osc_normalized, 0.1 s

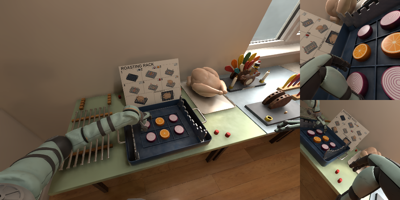R 441 -367 252, -5 19 -98, 77 64 9, 80, tips 12 -7 104, 17 85 105, 3 85 106. L 526 175 45, 0 1 -100, -97 25 0, 80, tips 12 7 104, 18 -85 105, 3 -86 105. Base. Head 16 37. Camera 135 23 629, 70 22 -68, 27 -96 -3

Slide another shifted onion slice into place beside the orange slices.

[0.000, 0.000, 0.000, 0.000, 0.000, 0.000, -0.98, 0.000, 0.000, 0.000, 0.000, 0.000, 0.000, 0.000, 0.000, 0.000, -0.112, -0.064, 0.031, 0.000, 0.000, 0.000, -0.98, 0.000, 0.000, 0.000, 0.000, 0.000, 0.000, 0.000, 0.000, 0.000, 0.000, 0.000, 0.000, 0.000, 0.000]
